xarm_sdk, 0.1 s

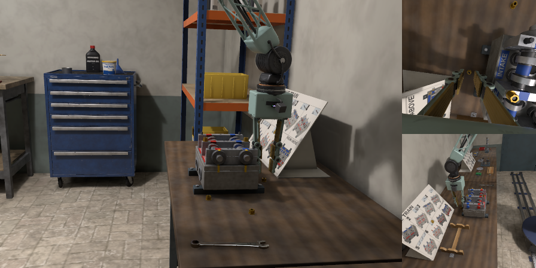R 230 -906 57, 0 -1 -100, -2 100 -1, 34. Base. Camera -879 -543 427, 96 -13 -23, -12 -99 3
arm.set_servo_cartesian([230.5, -905.9, 57.5, -179.7, 0.0, -179.1])
arm.set_gripper_position(162)
base.move(0.0, 0.0, 0.0)

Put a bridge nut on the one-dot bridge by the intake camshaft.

arm.set_servo_cartesian([230.5, -905.9, 52.5, -179.7, 0.0, -180.1])
